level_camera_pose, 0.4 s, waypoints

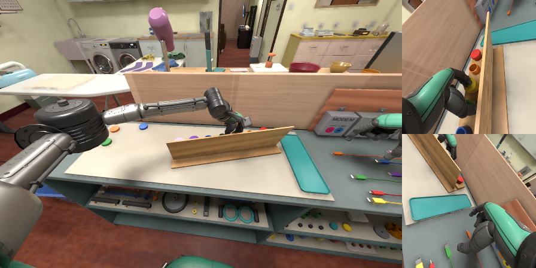R 506 325 277, 0 100 0, -54 -1 84, 52, tips 15 1 124, 15 93 126, 6 44 74, -10 40 66, -22 40 59. L 120 388 405, -1 100 2, -75 1 -67, 52, tips 15 -13 124, 24 -80 125, 6 -80 125, -10 -40 64, -22 -40 57. Base. Head 12 34. Camera 465, -2 68 73, 100 3 0
R627581319500600500446499584052t500500500i500500500m500500500r500500500l500500500 L530597351499600502425501433052t500500500i500500500m500500500r500500500l500500500 B500500500 E500500

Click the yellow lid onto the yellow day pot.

R627582319500600500446499584052 L530602351499600501425500433053i500499500r500500502l500500501
